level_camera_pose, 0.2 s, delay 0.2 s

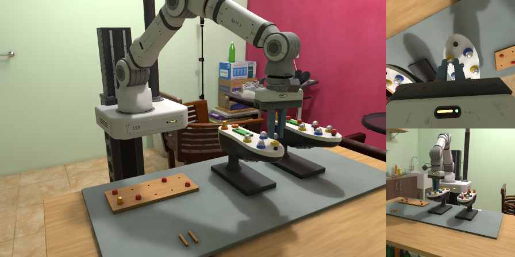R 217 252 749, 0 100 1, -98 0 -17, 14. Base. Camera 445, -1 30 95, 100 2 0
R554563437500600501402500483014 B500500500

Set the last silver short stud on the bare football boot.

R554565437500600501402500483000
